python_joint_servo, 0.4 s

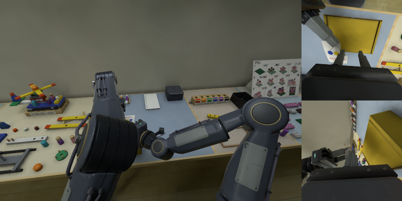R joints 15 40 54 130 15 -45 -138, 470 56 149, 76 62 -21, -26 -1 -96, 0. L joints -59 53 -78 76 32 85 -10, 504 111 152, -1 -1 -100, -2 100 -1, 43. Torso joints 347. Base. Camera 59 -11 614, 78 -9 -62, -11 -99 0
right.servo_j([0.270, 0.701, 0.944, 2.275, 0.253, -0.791, -2.413])
right.gripper.move(0.000)
left.servo_j([-1.028, 0.933, -1.355, 1.331, 0.567, 1.485, -0.181])
left.gripper.move(0.043)
torso.move(0.347)
base.move(0.000, 0.000, 0.000)

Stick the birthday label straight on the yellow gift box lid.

right.servo_j([0.078, 0.820, 0.907, 2.317, 0.303, -1.010, -2.428])
left.servo_j([-1.027, 0.942, -1.351, 1.331, 0.574, 1.479, -0.172])
left.gripper.move(0.045)
